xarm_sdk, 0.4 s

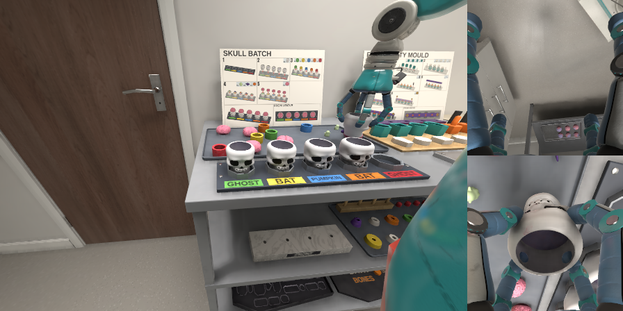R 239 -613 91, 1 0 -100, -34 94 0, 54, tips 0 -34 122, 34 0 123, 0 34 122, -34 0 122. L 396 370 265, 0 0 -100, 0 -100 0, 126, tips 0 73 123, 73 0 123, 0 -73 123, -73 0 123. Base. Head -41 29. Camera 144 -60 213, 66 -58 -48, -66 -75 0
right.set_servo_cartesian([239.4, -612.6, 90.5, -179.9, 0.4, -160.1])
right.set_gripper_position(364)
right.move_thumb(0.0, -33.6, 122.3)
right.move_index(34.1, 0.0, 122.7)
right.move_middle(0.0, 33.7, 122.5)
right.move_ring(-34.0, 0.0, 122.4)
left.set_servo_cartesian([395.9, 370.2, 265.3, 180.0, 0.1, 0.1])
left.set_gripper_position(850)
left.move_thumb(0.0, 72.7, 123.1)
left.move_index(72.8, 0.0, 123.1)
left.move_middle(0.0, -72.8, 123.1)
left.move_ring(-72.8, 0.0, 123.1)
base.move(0.0, 0.0, 0.0)
head.move(-41.4, 28.5)

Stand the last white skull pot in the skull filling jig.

right.set_servo_cartesian([206.7, -594.0, 90.3, -180.2, 0.1, -202.9])
right.set_gripper_position(263)
right.move_thumb(0.0, -21.4, 118.4)
right.move_index(15.2, 0.0, 116.5)
right.move_middle(0.0, 15.0, 116.3)
right.move_ring(-15.5, 0.0, 116.8)
left.set_servo_cartesian([395.8, 370.3, 265.3, 179.9, 0.1, 0.1])
base.move(0.1, 0.0, 0.0)
